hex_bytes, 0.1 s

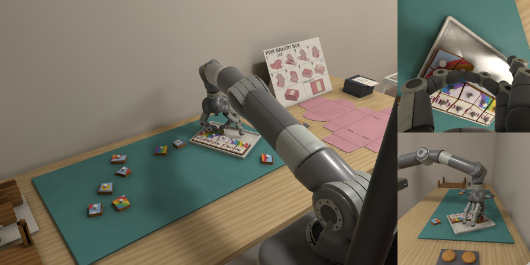R 87 765 1328, 13 98 15, 99 -13 0, 6, tips 0 -17 158, 30 95 177, 0 12 160, -30 94 176. Base. Camera 806, 0 51 86, 100 0 0

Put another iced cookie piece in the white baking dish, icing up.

8057FA7B0827803805E228007D58008008527E180083A7FF8008597DA800800800
